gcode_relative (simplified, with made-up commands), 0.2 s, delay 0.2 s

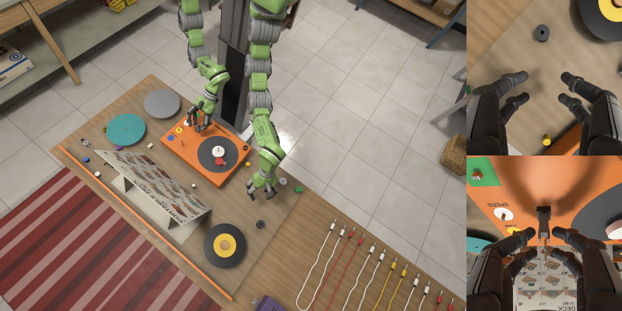R 438 151 124, 58 -1 -82, 1 100 0, 23, tips 18 -20 147, 18 19 147, -18 19 147, -18 -19 147. L 512 566 118, 21 17 -96, 69 -72 2, 46, tips 18 31 146, 18 -31 147, -18 -31 146, -18 31 146. Base. Camera 876 588 1114, -39 -20 -90, -61 78 10

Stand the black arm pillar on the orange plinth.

T1 G91 G1 X21.3 Y-20.7 Z22.3 A0.6 B1.0 C1.7 S22.8
T2 G91 G1 X24.0 Y24.2 Z-9.9 A1.8 B-1.8 C-1.3 S46.4
